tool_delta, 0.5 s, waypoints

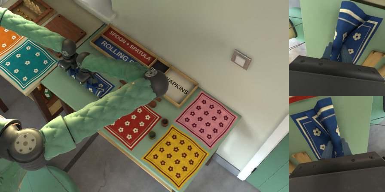R -307 1755 1005, -7 99 -9, -64 -12 -76, 29. L -402 1755 1085, -7 99 -9, 64 11 76, 29. Base. Camera 1809, 0 88 47, 100 0 0

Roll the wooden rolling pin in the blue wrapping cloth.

R500498490462499500491 L500502490538500499490 B500500500
